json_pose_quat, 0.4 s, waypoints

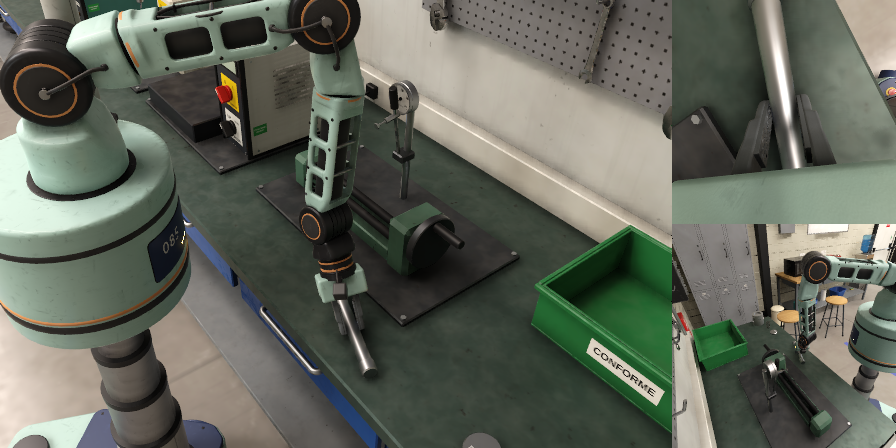R 488 12 -7, 29 -37 -89, -90 -42 -12, 24. Camera 576 -790 919, -12 77 -63, 99 15 0
{"arm": {"position": [0.488, 0.012, -0.007], "rotation": [0.075, 0.810, -0.535, 0.228], "gripper": 0.024}}

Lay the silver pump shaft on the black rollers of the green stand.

{"arm": {"position": [0.469, 0.091, 0.083], "rotation": [0.067, 0.837, -0.491, 0.231], "gripper": 0.000}}
